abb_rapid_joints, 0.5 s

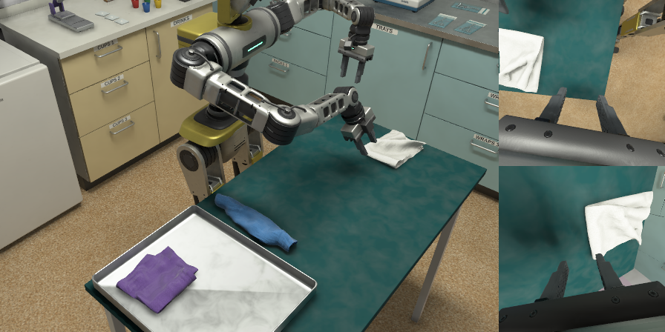R joints 74 -1 -94 82 -127 64 100, 453 154 90, 36 32 -88, 8 93 37, 46. L joints 118 96 -113 133 97 -93 -63, 281 340 203, -1 -10 -99, -98 19 -1, 51. Torso joints 478. Base. Camera 881 -1111 1003, -45 64 -62, 81 58 1
T_ROB_R: MoveAbsJ [73.7,-1.2,-94.2,82.5,-127.0,64.1,99.5], vmax, fine, tool0;
T_ROB_R: g_MoveTo 46.3;
T_ROB_L: MoveAbsJ [118.2,95.5,-112.6,132.5,96.9,-92.8,-62.9], vmax, fine, tool0;
T_ROB_L: g_MoveTo 50.8;
Set_torso [478.5];
Set_base [0.0,0.0,0.0];

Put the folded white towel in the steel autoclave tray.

T_ROB_R: MoveAbsJ [71.9,-11.7,-94.2,67.7,-127.5,61.0,96.3], vmax, fine, tool0;
Set_base [-0.2,0.0,0.0];
